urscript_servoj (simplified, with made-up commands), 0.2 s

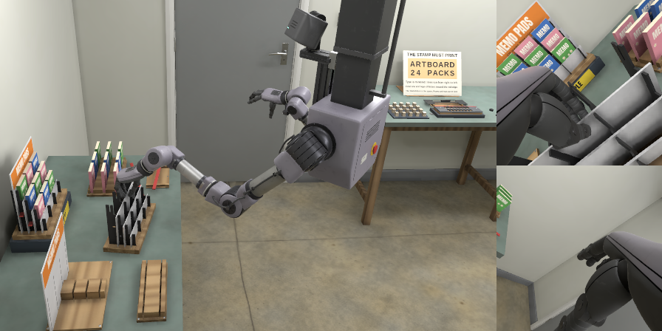R joints 9 26 132 11 -69 0, 537 -354 295, 55 -21 -80, 83 24 51, 96, tips 15 -12 123, 26 105 124, 5 106 125, -16 106 122, -40 102 103. L joints 35 4 76 -14 -70 21, 676 360 149, 12 8 -99, -91 -39 -14, 4, tips 15 -35 124, 21 -55 125, 5 -54 126, -11 -53 121, -30 -55 109. Torso joints 463. Base. Camera -495 1460 1189, 44 -75 -50, -84 -54 6
right: servoj([0.1497, 0.4493, 2.3018, 0.1972, -1.1997, 0.0013])
right: rq_move(0)
right: set_thumb([0.015, -0.012, 0.123])
right: set_index([0.026, 0.105, 0.124])
right: set_middle([0.005, 0.106, 0.125])
right: set_ring([-0.016, 0.106, 0.122])
right: set_little([-0.040, 0.102, 0.103])
left: servoj([0.6159, 0.0763, 1.3343, -0.2460, -1.2262, 0.3732])
left: rq_move(244)
left: set_thumb([0.015, -0.035, 0.124])
left: set_index([0.021, -0.055, 0.125])
left: set_middle([0.005, -0.054, 0.126])
left: set_ring([-0.011, -0.053, 0.121])
left: set_little([-0.030, -0.055, 0.109])
set_torso([0.463])
set_base([0.000, 0.000, 0.0000])

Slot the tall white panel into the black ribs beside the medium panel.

left: rq_move(216)
left: set_thumb([0.015, -0.031, 0.124])
left: set_index([0.022, -0.060, 0.125])
left: set_middle([0.005, -0.061, 0.126])
left: set_ring([-0.012, -0.062, 0.121])
left: set_little([-0.031, -0.062, 0.109])
set_base([0.000, 0.000, 0.0001])
